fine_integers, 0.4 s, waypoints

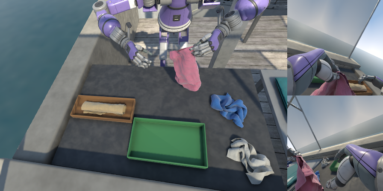R 535 -167 1073, 10 87 -48, 98 1 21, 68, tips 15 5 125, 21 89 126, 4 89 125, -13 89 121. L 554 41 1136, 10 -88 -46, -98 0 -20, 0, tips 14 -39 125, 23 -50 126, 5 -50 126, -13 -47 121. Base. Camera 1119 -97 1647, -52 -13 -85, -7 99 -11
53539,-16677,107286,-15160,-17293,-11164,6846,1501,531,12455,2123,8875,12552,399,8879,12520,-1293,8886,12149,55376,4052,113643,15106,-16964,11181,0,1387,-3874,12490,2289,-5002,12564,459,-4994,12582,-1280,-4684,12130,0,0,0

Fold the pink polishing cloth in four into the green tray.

53988,-15993,107168,-15038,-16834,-10901,6950,1502,461,12454,2120,8932,12550,401,8938,12521,-1289,8908,12148,55992,4056,113596,15361,-16353,10372,0,1851,-6792,11178,1859,-3233,11762,512,-4190,12106,-1274,-4739,12111,-10,-12,-1
